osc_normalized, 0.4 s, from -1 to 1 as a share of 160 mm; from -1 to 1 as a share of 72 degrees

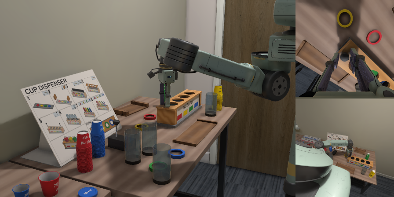R 652 -78 117, 0 0 -100, 64 -76 0, 32. Base. Camera 125 1189 507, 42 -87 -26, -90 -44 -1

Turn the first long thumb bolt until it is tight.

[-0.007, 0.000, -0.005, -0.002, 0.000, 0.687, 0.77, 0.000, 0.000, 0.000]
